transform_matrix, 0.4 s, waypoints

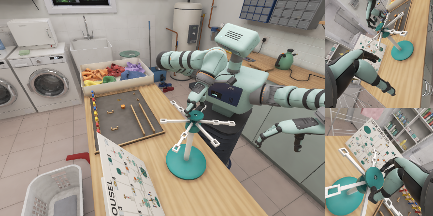R 522 40 290, 1 8 -100, 99 -17 0, 32, tips 12 9 92, 13 69 92, 5 38 53. L 502 298 308, 1 1 -100, -47 88 0, 81, tips 13 10 103, 18 -89 104, 3 -90 105. Base. Camera 935 231 647, -61 -51 -60, -66 75 2
right matrix: 0.169 0.986 0.011 0.522 0.982 -0.170 0.080 0.040 0.081 -0.003 -0.997 0.290; gripper: 0.032; thumb: 0.012 0.009 0.092; index: 0.013 0.069 0.092; middle: 0.005 0.038 0.053
left matrix: -0.882 -0.471 0.010 0.502 -0.471 0.882 0.006 0.298 -0.012 0.001 -1.000 0.308; gripper: 0.081; thumb: 0.013 0.010 0.103; index: 0.018 -0.089 0.104; middle: 0.003 -0.090 0.105
base: 0.000 0.000 0.000

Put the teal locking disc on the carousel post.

right matrix: 0.169 0.986 0.010 0.523 0.982 -0.170 0.080 0.037 0.080 -0.004 -0.997 0.275; gripper: 0.017; thumb: 0.012 0.016 0.091; index: 0.014 0.063 0.091
left matrix: -0.882 -0.471 0.010 0.503 -0.471 0.882 0.007 0.295 -0.012 0.002 -1.000 0.308
